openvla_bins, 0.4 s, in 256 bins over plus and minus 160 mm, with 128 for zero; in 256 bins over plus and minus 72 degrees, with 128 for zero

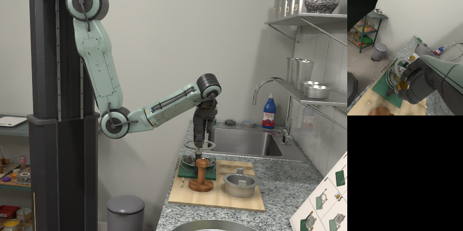R 97 100 1400, -5 98 21, 8 -21 98, 24, tips 19 34 148, 31 78 150, 8 77 149, -14 52 67. Base. Camera 1466, 5 -97 -22

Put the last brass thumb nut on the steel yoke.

128 132 129 130 128 128 19 128 130 128 128 127 128 128 128 128 128 128 128 128 128 128
